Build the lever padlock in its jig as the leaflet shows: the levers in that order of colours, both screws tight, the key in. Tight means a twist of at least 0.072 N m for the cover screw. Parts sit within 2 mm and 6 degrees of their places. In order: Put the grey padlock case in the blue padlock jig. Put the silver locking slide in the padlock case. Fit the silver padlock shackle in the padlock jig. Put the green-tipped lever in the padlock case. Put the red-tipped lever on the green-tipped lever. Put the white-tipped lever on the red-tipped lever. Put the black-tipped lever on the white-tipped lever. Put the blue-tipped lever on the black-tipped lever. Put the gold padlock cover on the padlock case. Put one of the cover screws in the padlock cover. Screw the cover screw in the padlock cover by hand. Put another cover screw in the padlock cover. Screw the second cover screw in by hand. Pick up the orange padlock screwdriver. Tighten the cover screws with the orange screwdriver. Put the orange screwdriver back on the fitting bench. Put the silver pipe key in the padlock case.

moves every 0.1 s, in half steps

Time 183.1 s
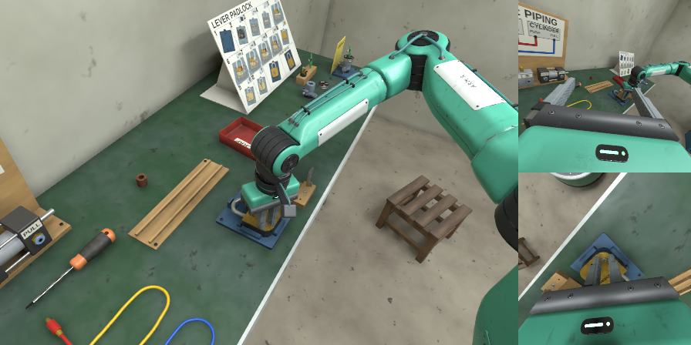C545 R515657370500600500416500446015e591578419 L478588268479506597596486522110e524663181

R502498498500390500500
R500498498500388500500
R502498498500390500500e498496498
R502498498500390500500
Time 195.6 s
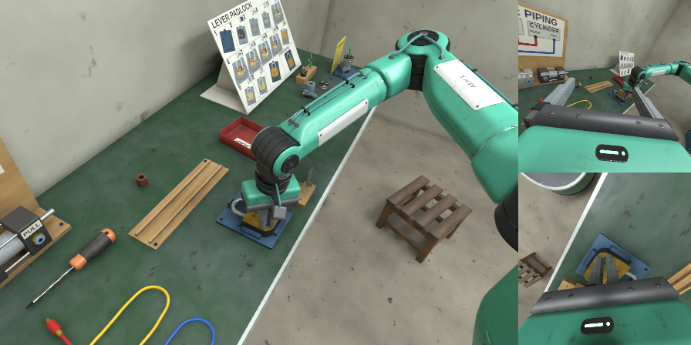C545 R515657370500600500402500483007e591578419 L478588268479506597596486522110e524663181

R500498498500612500500e496498500 Le498500500
R500498498502604500510
R500498498502566500508
R502498498500526500500
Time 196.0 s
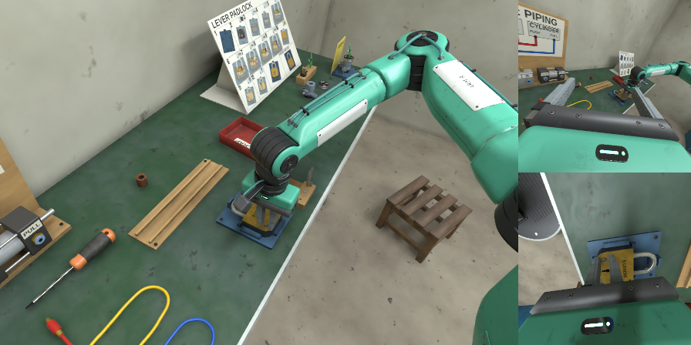C545 R515657370500600500412500548015e590579419 L478588268479506597596486522110e524663181

R504498498500504502500
R502498498500492502500
R502498498500456500500
R500498498500416500500
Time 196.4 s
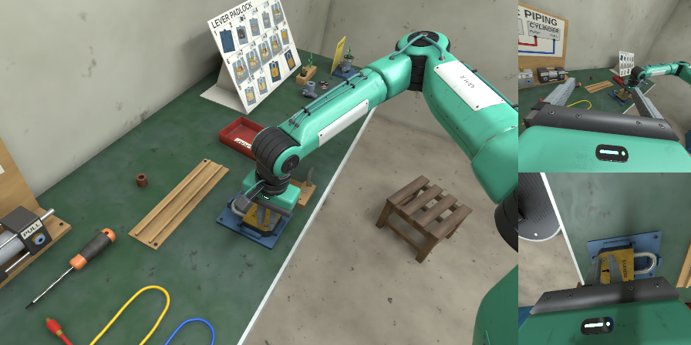C545 R515657370500600500408500540015e591579419 L478588268479506597596486522110e524663181

R502498498500394500500e496494498 Le498500500
R502496498500390500500
R502496498500388500500
R502498498500392500500
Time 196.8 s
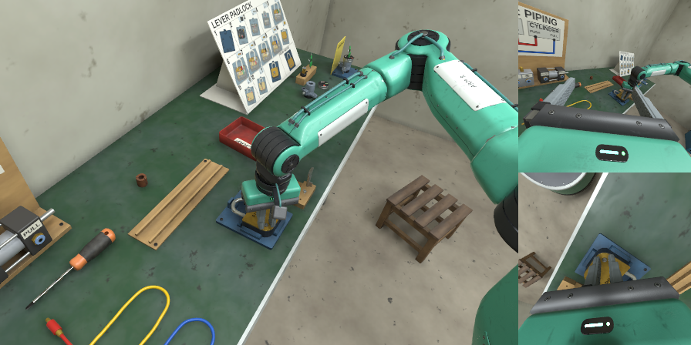C545 R515657370500600500407500463015e591578419 L478588268479506597596486522110e524664181

R500498500500390500500e496496498
R500498498500388500500
R500498498500390500500
R504498498500392500500e500496500
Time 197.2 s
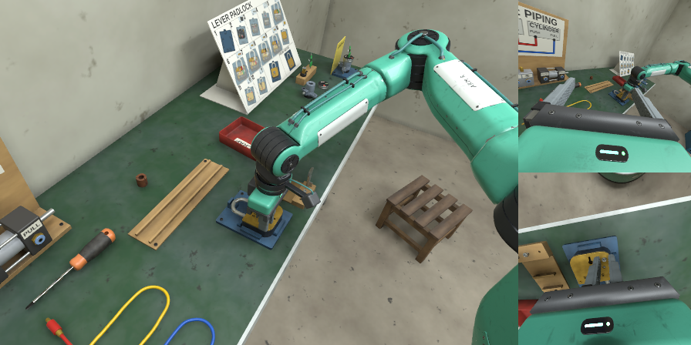C545 R515657370500600500461499408015e591578419 L478588268479506597596486522110e524664181

R504498498500392500500
R502496498500388500500
R500498498500388500500
R500498498500392500500e494494499
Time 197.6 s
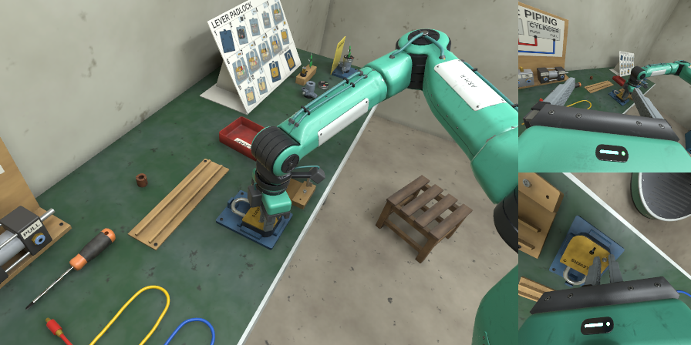C545 R515657370500600499539499408015e591578419 L478588268479506597596486522110e524664181

R502498498500392500500
R502496498500390500500
R502498498500390500500
R502498498500390500500e494496499
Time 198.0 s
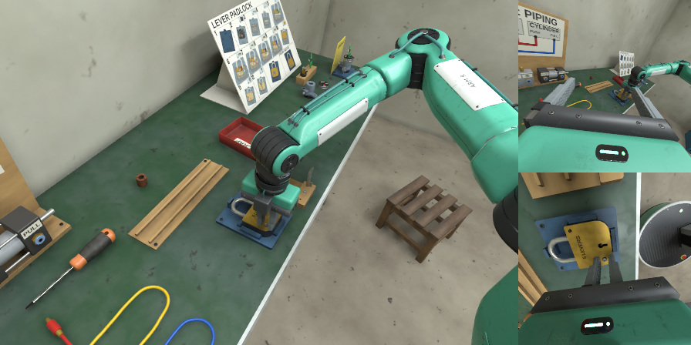C545 R515657370500600499593500463015e590577419 L478588268479506597596486522110e523664181

R502498498500390500500
R502498498500392500500
R502498498500390500500e496494500
R502498500498390500500
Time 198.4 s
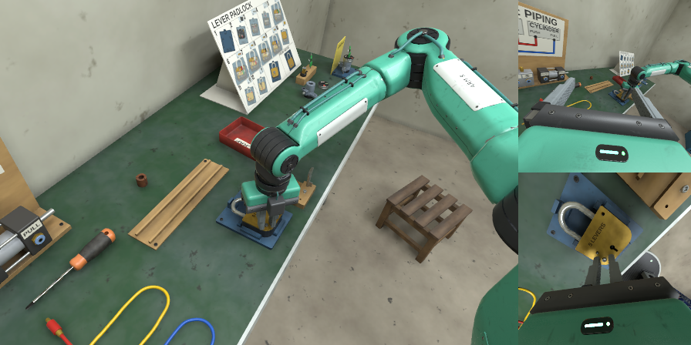C545 R515657370501600500592500539015e590577419 L478588268479506597596486522110e523664181

R500496500498388500500
R502498498500390500500
R500498498500390502500e498494500
R502498498500390502500
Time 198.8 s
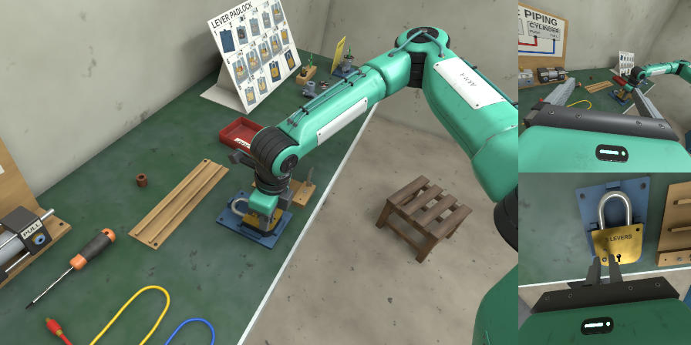C545 R515657370500600500535500594015e590576419 L478588268479506597596486522110e524663181

R502496498500390500500
R502498498500398500500
R500498498500434500500
hold
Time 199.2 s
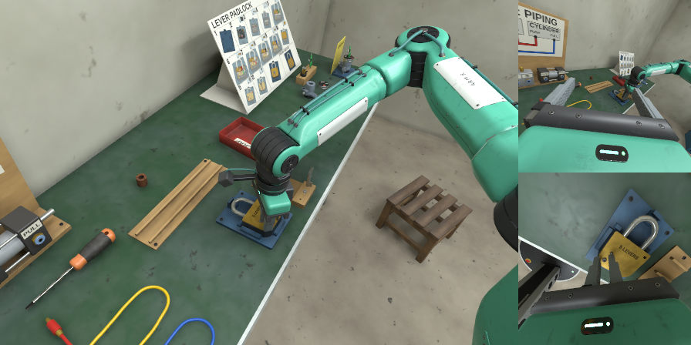C545 R515657370500600500469500595015e590576419 L478588268479506597596486522110e524663181

R502498498
hold
R502498498500500500485
hold
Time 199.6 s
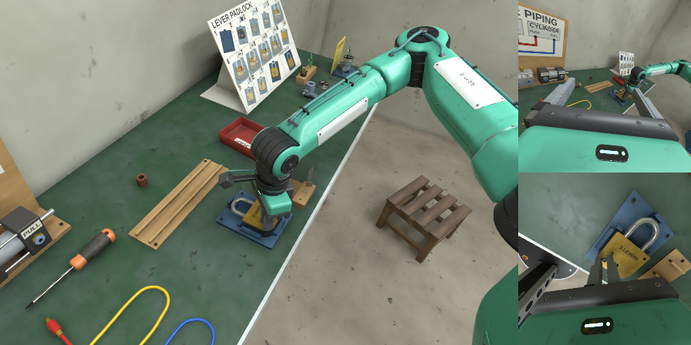C545 R515657370500600500468500595008e590576419 L478588268479506597596486522110e524663181

hold
hold
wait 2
R502498498500544500500e498494500
R502498498500588500500
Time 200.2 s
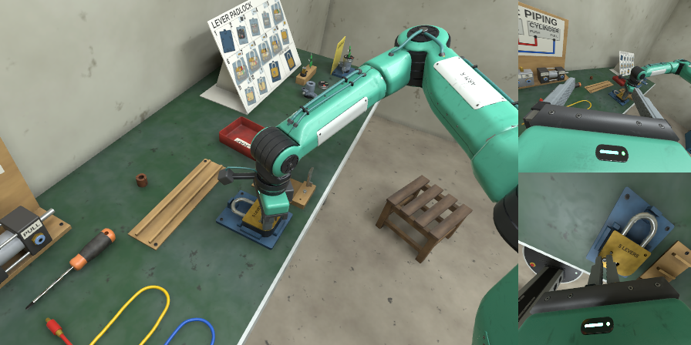C545 R515657370500600500488500599007e590576419 L478588268479506597596486522110e524664181

R502498498500608500500
R502498498500610500500
R502498498502610500500e494498499
R502498498502610500500
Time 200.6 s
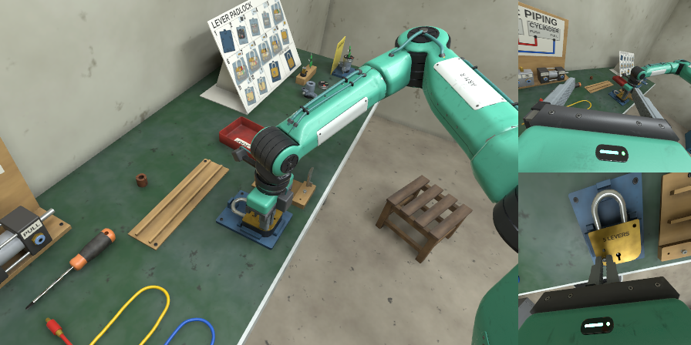C545 R515657370500600499562500578007e590576419 L478588268479506597596486522110e524664181

R502498498502608500500
R502498498500610500500
R502498498500612500500e496500498
R502498498500610500500
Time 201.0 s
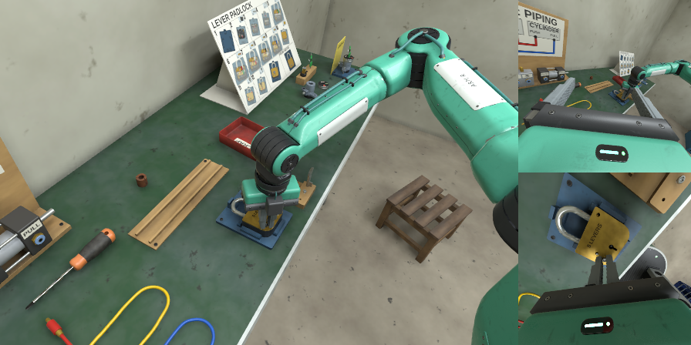C545 R515657370500600499599500511007e590577419 L478588268479506597596486522110e523664181

R502498498502610500500
R502498498500610500500e496500498
R502498498500612500500
R502496498500610500500
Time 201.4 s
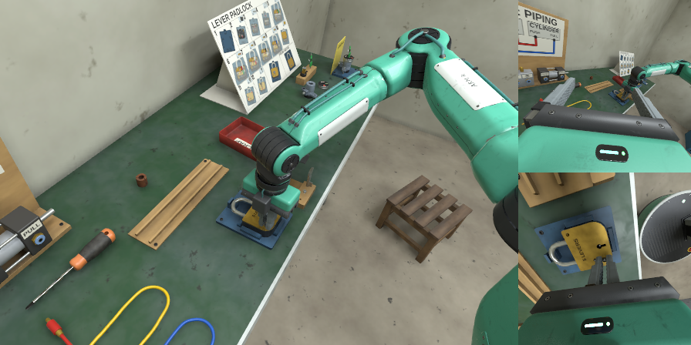C545 R515657370499600499577500437007e591577419 L478588268479506597596486522110e524664181

R502496498500612500500
R502496498500610500500e496498498
R502496498500610500500
R500496498500610500500
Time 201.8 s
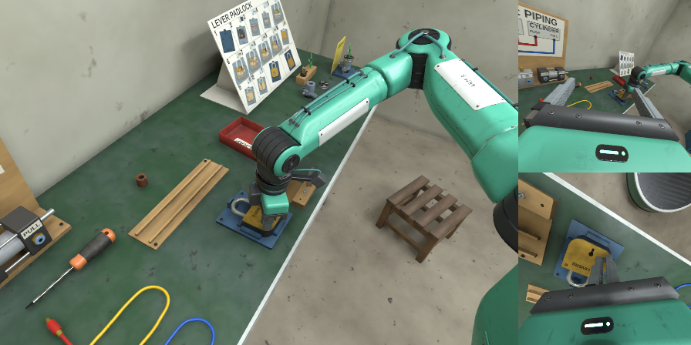C545 R515658370499600499509499400007e591577419 L478588268479506597596486522110e524664181

R502496498500608500500
R502496498500612500500e496500498
R502496498500612500500
R502496498500610500500
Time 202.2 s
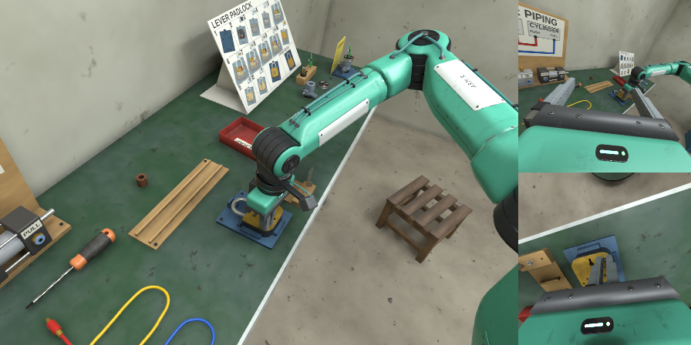C545 R515657370499600500435499424007e591578419 L478588268479506597596486522110e524664181

R502496498500610500500e496502498
R502496500500610500500
R500498500502610500500
R502498500502610500500e496496498
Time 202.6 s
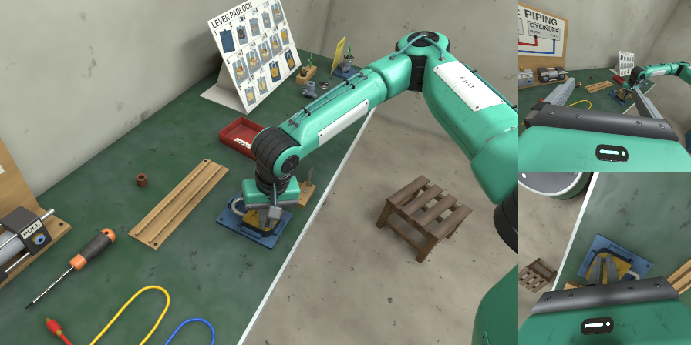C545 R515657370500600500400500493008e591579419 L478588268479506597596486522110e524664181

R502498498500612500500
R502498498500604500500
R502498498500566500500
R502498498500526500500
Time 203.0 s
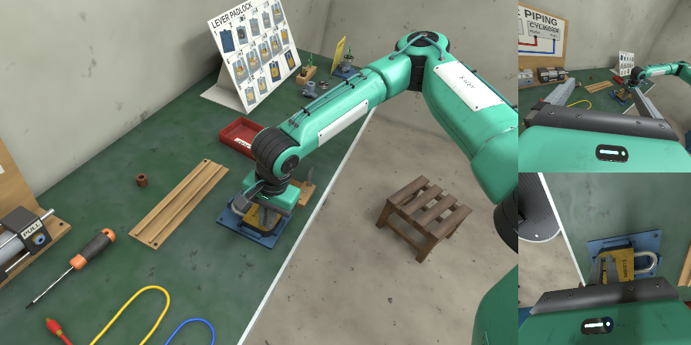C545 R515657370500600500413500549007e591579419 L478588268479506597596486522110e524664181

hold
hold
R502498498500500500510
R502498498500500500509
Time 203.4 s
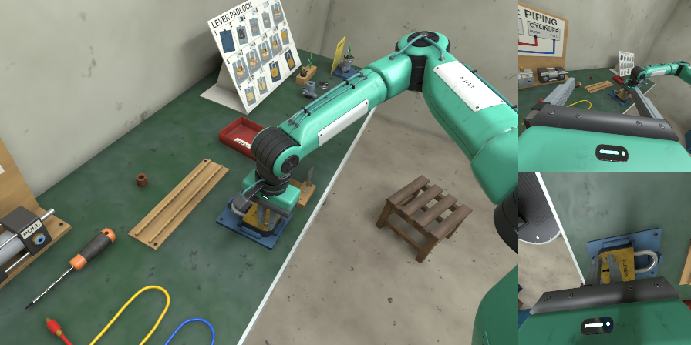C545 R515657370500600500413500550017e591579419 L478588268479506597596486522110e524664181

hold
hold
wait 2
R502480500500492500500
R506464503500480500500
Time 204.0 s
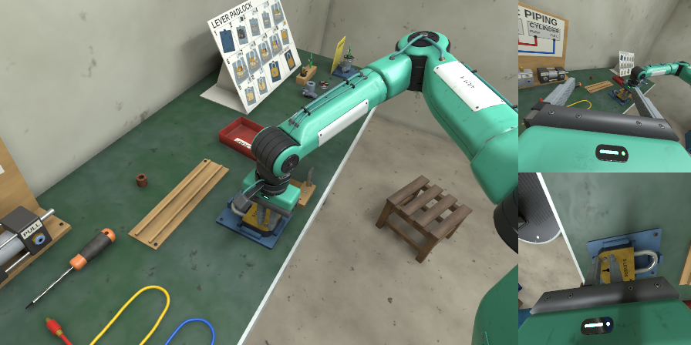C545 R515656370500600500412500548016e591579419 L478588268479506597596486522110e524664181

R513462513500456500500
R520472520500436500500
R524478524500424500500
R524482524500422500500e534496499
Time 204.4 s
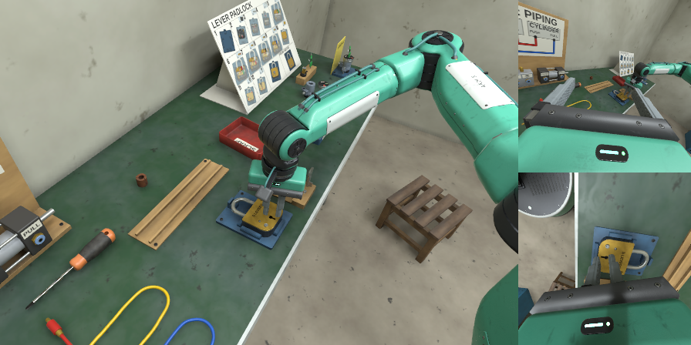C545 R518650374500600500400500510016e598578420 L478588268479506597596486522110e524664181

R522484524500420500500e534496501
R522484524500420500500e534498499
R524484524500420500500
R524486524500420500500
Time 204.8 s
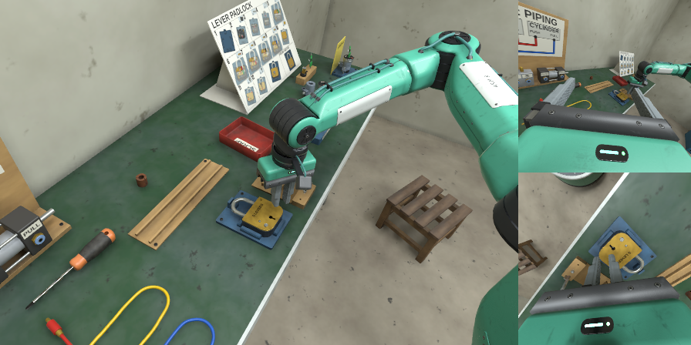C545 R523647380500600499411499454016e606578420 L478588268479506597596486522110e524664181

R524488526500420500500
R522488524500422500500
R524488524502420500500
R524488524502422500500
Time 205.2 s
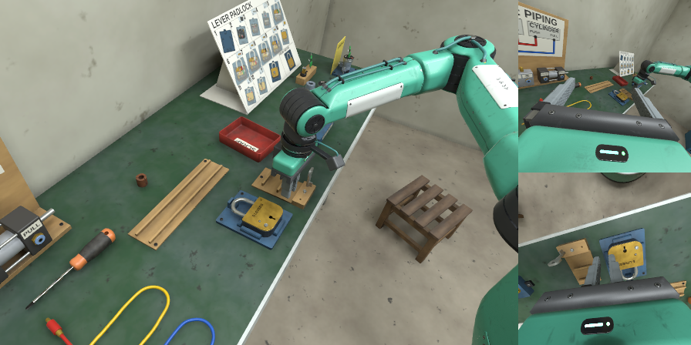C545 R528645385499600500451499413016e614579419 L478588268479506597596486522110e524664181

R524490524500422500500
R522490524500422500500
R522490524500420500500
R524490524500420500500
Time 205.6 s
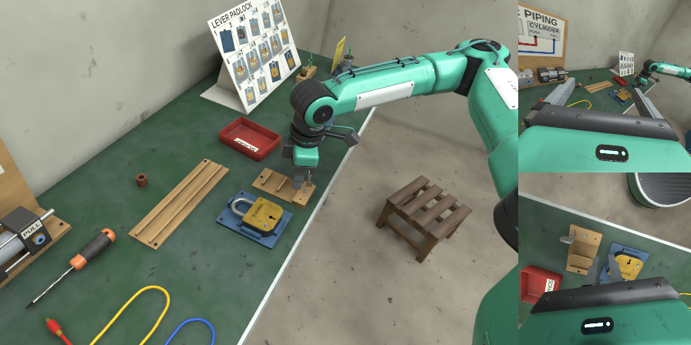C545 R532643391499600499505499400016e621580418 L478588268479506597596486522110e524664181

R524492524500420500500
R524492524500420500500
R524494524500420500500e525508492
R522500524500422500500e525512492
